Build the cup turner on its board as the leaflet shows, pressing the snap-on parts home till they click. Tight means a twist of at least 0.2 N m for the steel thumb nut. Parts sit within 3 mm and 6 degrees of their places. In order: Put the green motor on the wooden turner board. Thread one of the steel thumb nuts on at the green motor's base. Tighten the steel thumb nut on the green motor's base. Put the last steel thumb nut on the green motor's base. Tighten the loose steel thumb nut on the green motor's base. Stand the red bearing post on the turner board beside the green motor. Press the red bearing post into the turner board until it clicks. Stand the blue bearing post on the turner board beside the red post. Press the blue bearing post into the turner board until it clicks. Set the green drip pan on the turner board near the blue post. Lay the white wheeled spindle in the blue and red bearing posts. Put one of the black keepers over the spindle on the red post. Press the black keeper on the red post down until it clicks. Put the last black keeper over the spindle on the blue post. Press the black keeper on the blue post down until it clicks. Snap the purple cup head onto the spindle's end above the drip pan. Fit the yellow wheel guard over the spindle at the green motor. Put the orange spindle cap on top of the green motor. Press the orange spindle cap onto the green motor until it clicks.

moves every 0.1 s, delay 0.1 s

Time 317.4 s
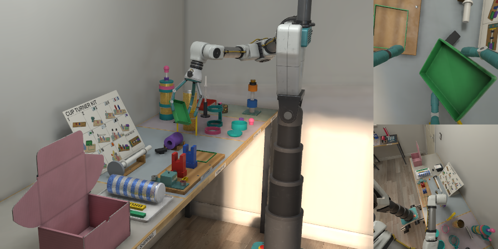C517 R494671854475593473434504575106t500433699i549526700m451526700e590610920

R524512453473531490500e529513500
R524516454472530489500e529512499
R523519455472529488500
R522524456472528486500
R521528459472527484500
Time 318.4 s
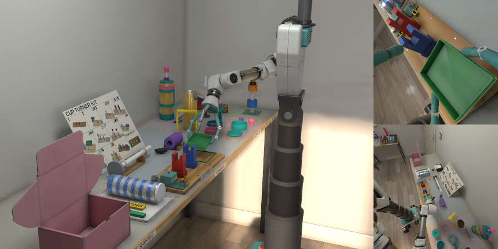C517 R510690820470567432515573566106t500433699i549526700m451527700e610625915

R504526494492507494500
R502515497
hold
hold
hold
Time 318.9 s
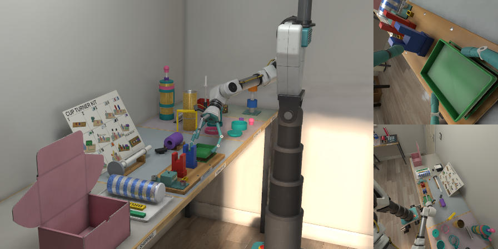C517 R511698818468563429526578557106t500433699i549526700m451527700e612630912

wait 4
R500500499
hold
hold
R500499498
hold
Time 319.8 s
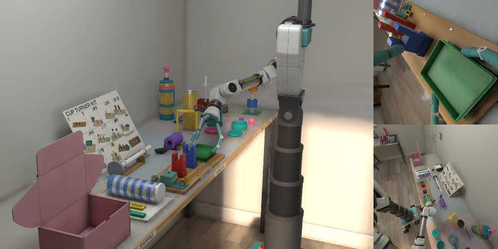C517 R511699819468563429526578557106t500433699i549526700m451527700e612630912

hold
R500501498501500497500
R499503498503500494500
R498504498503500493500
R498504498502500494500
hold
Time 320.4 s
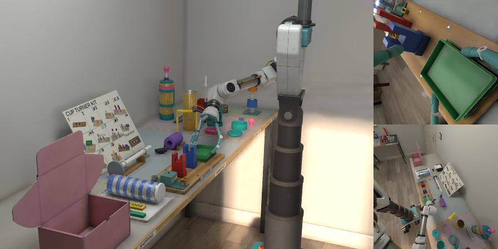C517 R511700818472566430530575559106t500433699i549526700m451527700e610631911

R500502498
R499501498
R497500497
R498500498500500502500
R500501498500500504500
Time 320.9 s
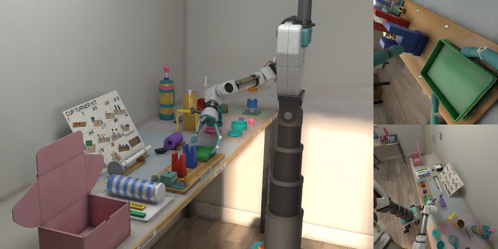C517 R510701818474567430532574559106t500433699i549526700m451527700e608632910

R502502499500500505500
R503503499500500505500
R503503499499500504500
R502502499499500503500
hold
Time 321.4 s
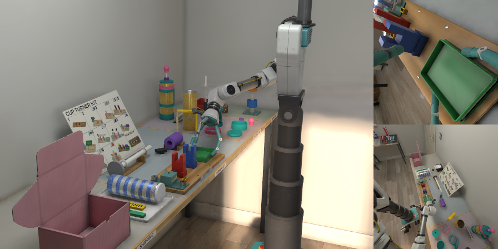C517 R510702818470565430527576559107t500433699i549527700m450527700e610632910

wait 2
Ri493499500m507499500
Ri498500500m503499500
Rt500499500i501500500m499500500
Rt500498500i501501500m499501500
Rt500497500i502501500m499501500
Rt500497500i502502500m498501500
Ri502502500m498502500
Rt500501500i502502500m498502500
R501498499t500503500i506504500m495504500
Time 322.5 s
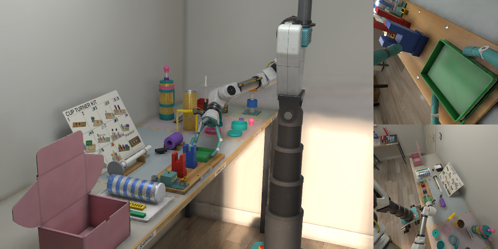C517 R510703818469564430526577558114t500430699i552529700m447529700e611632910

R502496500t500504500m496504499
R503490502i504503499
R504483505
R504471506
R504459506
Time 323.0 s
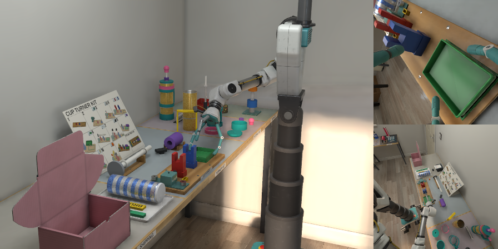C517 R511699819469564430526577558119t500434699i558533699m443533699e612631911

R503447505
R502438503e502469519
R502438501
R502445499
R502459498
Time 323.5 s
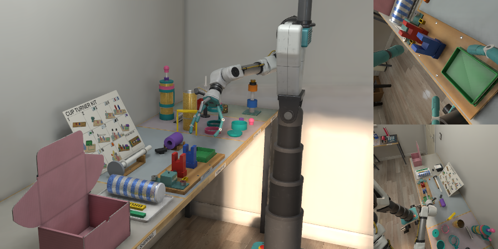C517 R512678822469564430526577558120t500434699i558533699m443533699e613621918

R501475498
hold
hold
hold
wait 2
B500504500
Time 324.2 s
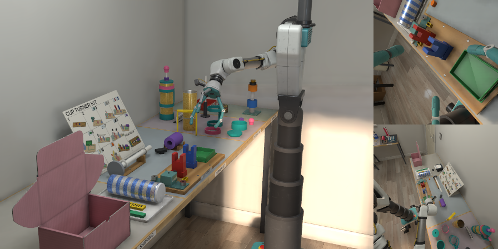C517 R512670822469564430526577558120t500434699i558533699m443533699e613617920

B500511500
B499519500
B499527500
B499535500
B499542499
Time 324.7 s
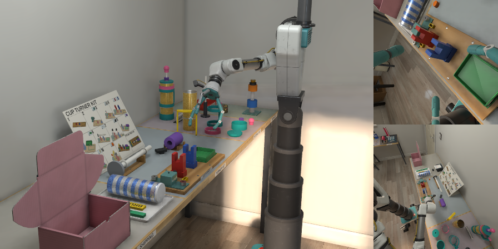C517 R510670816469564429526577558120t500434699i558533699m443533699e610618912

B498548499
B497553500
B497558500
B498562500
B498566500
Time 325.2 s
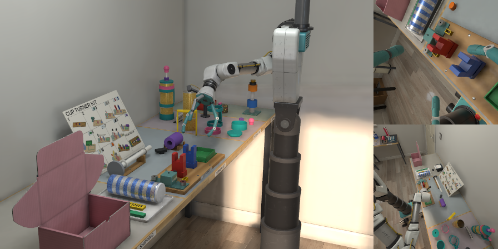C517 R503670789469564430526577558120t500434699i558533699m443533699e602618886

B497569500
B497571499
R501499498 B497571499
B497571500
B497570500
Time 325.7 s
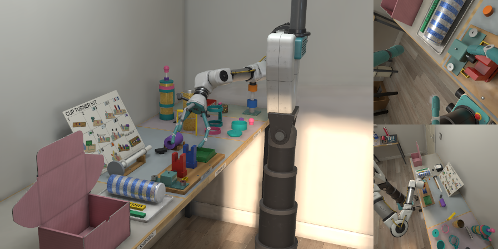C517 R492670753469564430527577558120t500434699i558533699m443533699e593618851

B497569500
B498566500
B498562500
B498558499
B497553499
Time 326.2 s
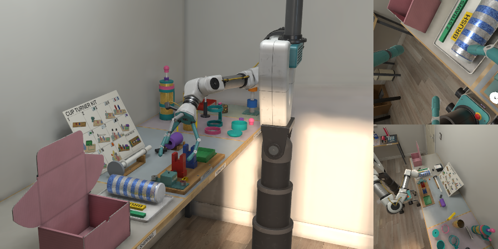C517 R482670718469564430527577558120t500434699i558533699m443533699e583617816

B498547500
B498540500
B499533500
B499526500
B499518500
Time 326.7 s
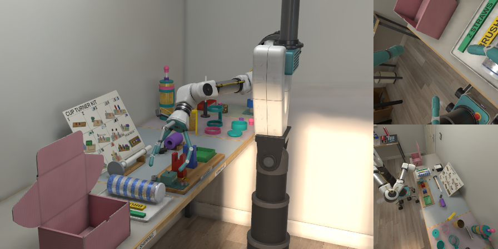C517 R475670694469564430527577558120t500434699i558533699m443533699e577616793

B499510500
hold
hold
hold
hold
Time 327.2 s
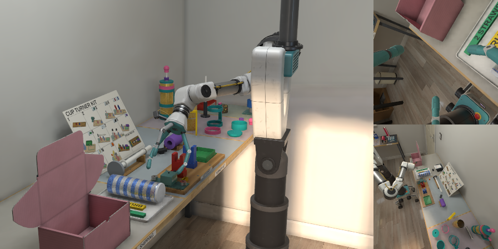C517 R474670690469564430527577558120t500434699i558533699m443533699e576616788

hold
hold
hold
hold
hold
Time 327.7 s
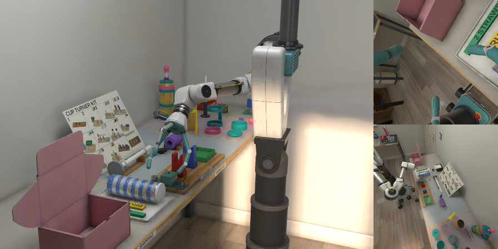C517 R474670690469564430527577558120t500434699i558533699m443533699e575617788

hold
R500496500502499501500t500505500i496498500m504498500
R500493503504498503500t500510500i491495500m509495500
R498488512509496508500t500512500i489494500m511494500
R497485523515493512500t500512500i489494500m511494500
R495484536521490517500t500512500i489494500m511494500
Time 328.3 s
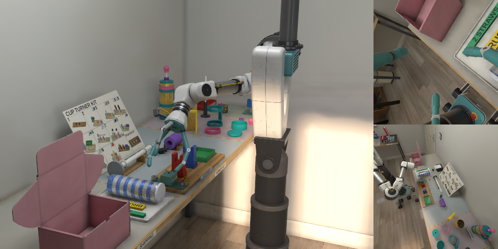C517 R474668691468566432523575562101t500443699i550529699m451529699e575616788

R493487547526488519500t500512500i489494500m510494500
R491493554530486521500t500512500i490494500m510494500
R490499558532485520500t500512500i490494500m510494500
R489504559533484519500t500512500i490494500m510494500
R489509559533483518500t500501500i499500500m501499500
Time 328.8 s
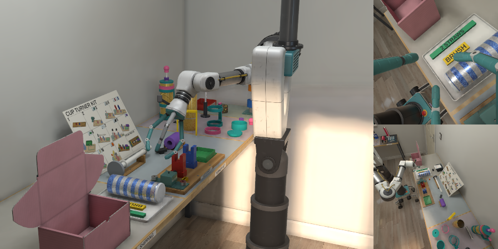C517 R470665711459577451493551586065t500462699i534520699m466520699e579606792

R488512558533482517500t500505499i493496499m507496499
R488514558534482516500t500502500i498499500m502499500
R487515558535482514500t500505500i496498500m504498500
R487517557536483513500t500501500i498499500m502499500
R487519556536483511500t500508498i489494497m511493497
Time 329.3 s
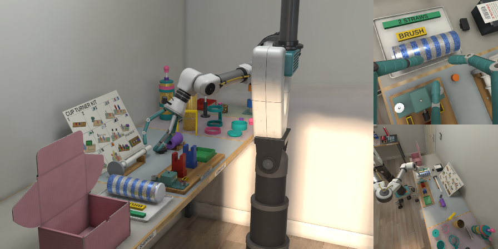C517 R464671738448582477463503593048t500470699i527516699m473515699e583602793

R486520555537483509500t500501500i499499500m501499500
R485522555537483508500t500507499i493496499m507496499
R483524554538483507500t500497501i505502502m495503502e497510497
R481528551538484505500
R478529548537484504500
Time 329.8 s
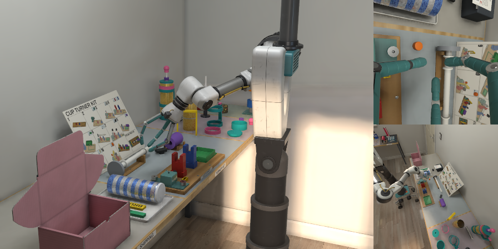C517 R457679763439579505445454570034t500476698i520512698m480511698e584605792

R476530541533486502500
R475530534529489501500i500501500
R478526524521492501500
R481521516513495501500
R488513509507498501500
